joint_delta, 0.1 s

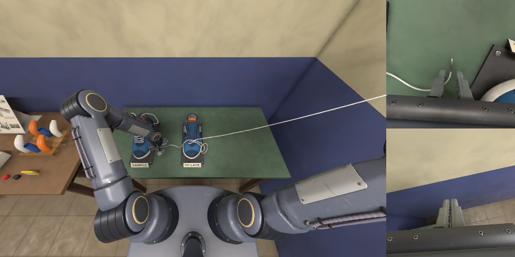R joints 6 7 -14 53 -55 94 -119, 340 -600 608, -9 -64 -77, -99 14 0, 3. L joints 13 53 7 110 -63 29 66, 421 209 24, 0 0 -100, -27 96 0, 20. Torso joints 580. Base. Head 0 54. Camera 46 -1 804, 59 0 -81, 0 -100 0

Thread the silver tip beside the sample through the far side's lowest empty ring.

R500500500500500500500497 L494516486495488484516500
